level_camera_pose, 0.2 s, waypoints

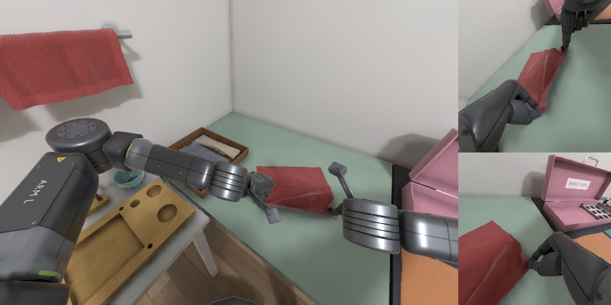R 301 438 221, -10 92 38, 98 2 20, 0, tips 14 42 125, 18 51 126, 6 45 63, -10 43 56, -22 42 51. L 85 438 258, 5 100 2, -74 5 -67, 0, tips 17 -39 125, 16 -52 126, 7 -45 63, -10 -43 56, -22 -42 51. Base. Head 12 32. Camera 1263, -2 66 75, 100 4 0
R575609305490592538598502520000t500500500i500500500m500500500r500500500l500500500 L521610314505600502426505433000t500500500i500500500m500500500r500500500l500500500 B500500500 E500500

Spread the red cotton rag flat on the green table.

R574613302489593536598504521000t503523491i503477489l501499501 L520613310503600501425503434000t501475489i505524489m500501500l501501501
